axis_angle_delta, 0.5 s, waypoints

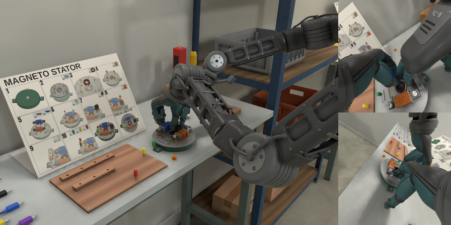R 603 64 39, 1 3 -100, 21 98 3, 87, tips 15 -4 125, 24 97 125, 5 99 126, -10 40 66. L 644 140 52, 0 -7 -100, -100 3 0, 28, tips 15 -27 124, 22 -69 126, 9 -69 126, -10 -42 56. Base. Camera 19 872 529, 59 -70 -41, -76 -65 1

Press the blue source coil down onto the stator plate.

right position: 0.0 -0.2 0.0; rotation: -0.87 0.43 -0.25 1.9; gripper: 8.8; thumb: 0.0 0.0 0.0; index: 0.1 0.0 0.0; middle: -0.2 0.1 0.1; ring: 0.0 0.0 0.0
left position: 0.0 0.0 -0.1; rotation: 0.40 0.92 0.06 0.2; gripper: 3.4; thumb: 0.1 0.4 0.0; index: 0.1 -0.2 0.0; middle: -0.2 -0.2 0.0; ring: 0.0 0.2 0.9
base: 0.0 0.0 0.0
